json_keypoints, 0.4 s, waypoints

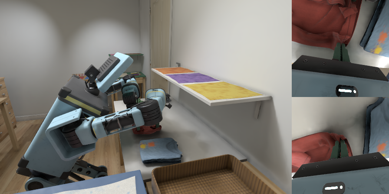R 526 -35 69, 5 -5 -100, -9 -100 4, 5. L 401 -27 68, 22 -5 -97, -8 -100 4, 3. Base. Camera 234 -948 598, 22 92 -33, 97 -24 -1
{"right": {"points": [519.9, -29.3, 189.1, 527.5, -22.7, 68.9, 525.4, -47.2, 69.9]}, "left": {"points": [375.1, -20.6, 185.1, 400.2, -38.4, 68.5, 402.1, -15.9, 67.7]}, "base": [0.0, 0.0, 0.000]}

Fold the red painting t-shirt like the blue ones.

{"right": {"points": [520.7, -6.3, 208.0, 529.4, -4.3, 87.7, 527.3, -27.9, 89.5]}, "left": {"points": [378.2, 4.0, 203.2, 402.2, -19.6, 87.4, 404.6, 5.3, 85.5]}, "base": [0.1, 0.2, 0.000]}
